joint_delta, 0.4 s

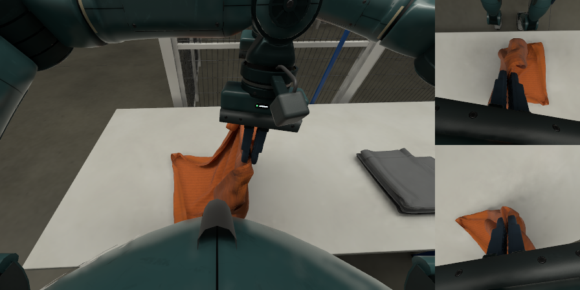R joints 105 22 -92 72 93 -92 -118, 576 -115 1184, 18 -3 -98, -20 -98 -1, 5. L joints 109 4 -86 99 119 -93 85, 297 -59 1184, -17 4 -98, 20 98 1, 5. Torso joints 496. Base. Head 0 48. Camera 108 0 1422, 67 0 -74, 0 -100 0

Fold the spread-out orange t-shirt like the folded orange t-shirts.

R500500500500500500499497 L500500500500500500500502 B500500500 E500500
